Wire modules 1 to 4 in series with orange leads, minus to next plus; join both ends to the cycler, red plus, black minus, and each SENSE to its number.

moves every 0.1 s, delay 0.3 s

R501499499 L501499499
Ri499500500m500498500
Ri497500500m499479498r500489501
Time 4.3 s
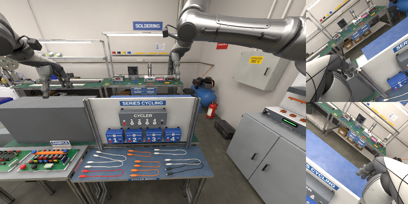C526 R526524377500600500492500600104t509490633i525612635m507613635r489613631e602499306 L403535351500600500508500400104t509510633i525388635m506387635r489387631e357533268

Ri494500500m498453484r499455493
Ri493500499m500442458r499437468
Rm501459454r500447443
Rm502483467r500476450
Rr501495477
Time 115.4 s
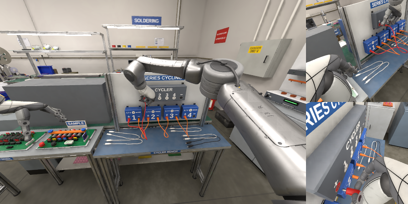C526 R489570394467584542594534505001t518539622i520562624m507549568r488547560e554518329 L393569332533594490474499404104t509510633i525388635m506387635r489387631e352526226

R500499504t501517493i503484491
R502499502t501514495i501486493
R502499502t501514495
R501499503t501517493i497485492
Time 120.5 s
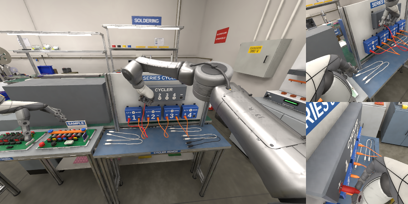C526 R488572396471586542594534494001t518538622i519563624m507547579r489543571e548520329 L393569332533594490474499404104t509510633i525388635m506387635r489387631e352526226

R501499501t502518493m500500496
R502498502t502519493i503484490r500500497
R502498503t502520491i502480487m500500497r500500497
R501499504t503523489i504477484m500500497r500500497
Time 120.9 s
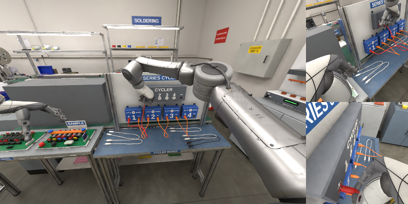C526 R488572396471586541594534494000t518540621i520560623m507547578r489543570e548520329 L393569332533594490474499404104t509510633i525388635m506387635r489387631e352526226

R502500505t503528486i506475482m500500497r500500497
Rt504531484i507472480m500500497r500501497
R503500505t504532483i507471478m500500497r500501497
R503500506t504532483m500500497r500501497
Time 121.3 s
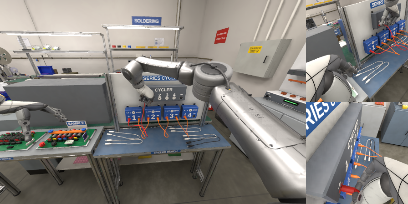C526 R488571397471586542594534495000t518541621i519560622m507547573r489543566e548520330 L393569332533594491474500404104t509510633i525388635m506387635r489387631e352526227

R503500507t504532483m500501497r500501498
R503500508t504532483r500501498
Rt504531483m500501499r500501499
R503500509t504531483m500501499r500502499
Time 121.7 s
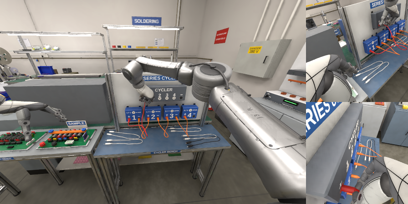C526 R488571398471586541594534495000t518542621i519560622m507547570r489545562e547521330 L393569332533594491474500404104t509510633i525388635m506387635r489387631e352526228

Rt504531483
Rt504531483
Rt504531483
Rt504531483
